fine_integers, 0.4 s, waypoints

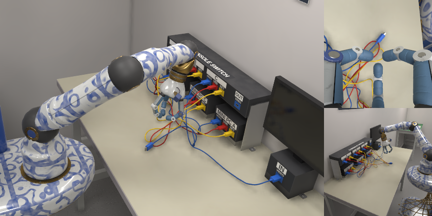R 474 -25 133, -31 -5 -95, -58 80 15, 19, tips 0 -18 132, 15 8 132, -15 9 133. Base. Camera -123 -1023 909, 43 73 -53, 88 -47 7
47437,-2518,13307,8964,-26793,-727,1873,0,-1764,13235,1501,843,13220,-1484,877,13271,0,0,0

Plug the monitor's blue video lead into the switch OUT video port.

48457,-1203,8598,11090,-26074,-488,1875,0,-1759,13235,1525,854,13235,-1484,831,13307,12,-2,1
